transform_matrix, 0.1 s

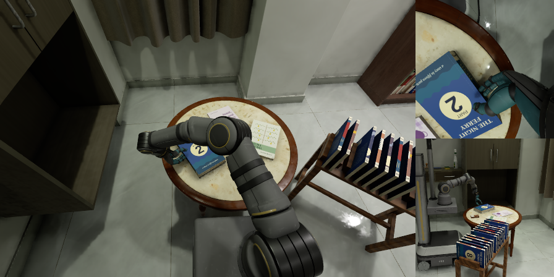R 471 236 520, 57 -69 -45, -28 35 -89, 25, tips 13 20 104, 20 58 106, 5 58 105. Base. Camera 14 156 1234, 60 -3 -80, -5 -100 0
matrix: -0.774 -0.284 0.566 0.471 -0.634 0.349 -0.690 0.236 -0.002 -0.893 -0.450 0.520; gripper: 0.025; thumb: 0.013 0.020 0.104; index: 0.020 0.058 0.106; middle: 0.005 0.058 0.105
base: 0.000 0.000 0.000

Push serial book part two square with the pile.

matrix: -0.773 -0.284 0.567 0.466 -0.634 0.349 -0.690 0.242 -0.001 -0.893 -0.450 0.525; gripper: 0.022; thumb: 0.013 0.022 0.104; index: 0.020 0.055 0.105; middle: 0.005 0.056 0.105
base: 0.000 0.000 0.001
